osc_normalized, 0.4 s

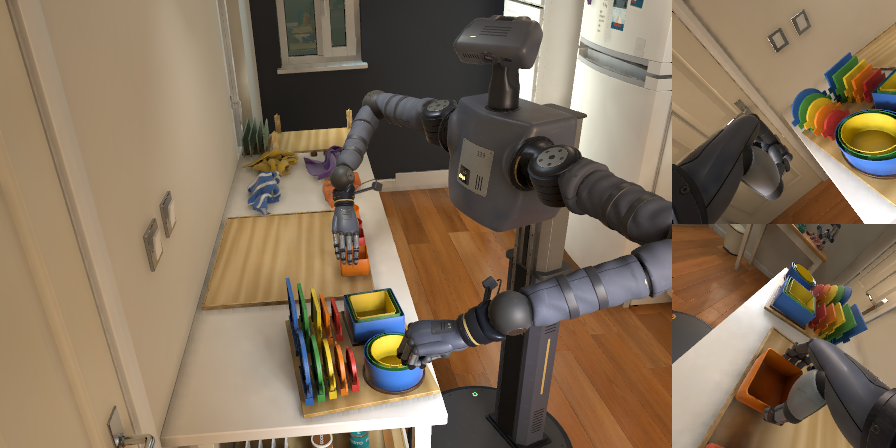R 340 -266 67, 0 0 -100, 34 94 0, 79, tips 15 1 125, 21 94 126, 4 94 125, -13 94 122, -28 91 108. L 480 344 173, 23 -25 -94, -82 48 -33, 0, tips 21 -44 80, 17 -47 124, 6 -43 75, -10 -40 66, -22 -38 60. Base. Camera 894 1074 894, -32 -84 -45, -92 38 -5

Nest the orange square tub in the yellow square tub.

[0.001, 0.000, 0.086, 0.000, 0.000, 0.000, -0.34, 0.000, 0.000, 0.000, 0.000, 0.000, 0.000, 0.000, 0.000, 0.000, 0.000, 0.000, 0.000, 0.000, 0.000, 0.000, 0.002, 0.002, -0.001, 0.000, 0.000, 0.000, 1.00, 0.000, 0.000, 0.000, 0.000, 0.000, 0.000, 0.000, 0.000, 0.000, 0.000, 0.000, 0.000, 0.000, 0.000, 0.000, 0.000, 0.000, 0.000]
